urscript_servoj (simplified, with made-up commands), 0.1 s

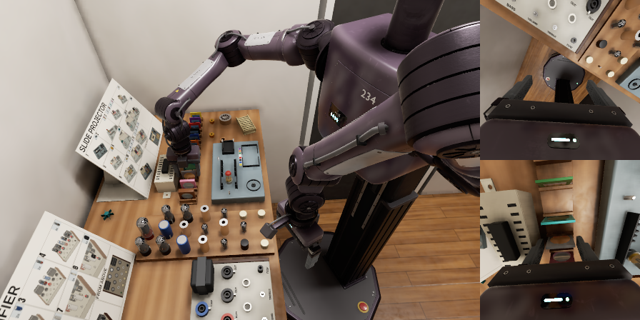R joints 61 60 -83 83 -70 -12 41, 468 -373 52, 0 0 -100, -93 36 0, 65. L joints 136 8 -143 136 -31 8 24, 305 97 197, 0 0 -100, 8 -100 0, 110. Torso joints 835. Base. Camera 540 369 864, -24 -64 -73, -92 40 -4
right: servoj([1.0595, 1.0495, -1.4409, 1.4426, -1.2176, -0.2067, 0.7089])
right: rq_move(105)
left: servoj([2.3802, 0.1466, -2.4892, 2.3790, -0.5347, 0.1451, 0.4239])
left: rq_move(0)
set_torso([0.835])
set_base([0.000, 0.000, 0.0000])

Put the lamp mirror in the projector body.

right: servoj([1.0591, 1.0499, -1.4407, 1.4410, -1.2180, -0.2047, 0.7070])
right: rq_move(159)
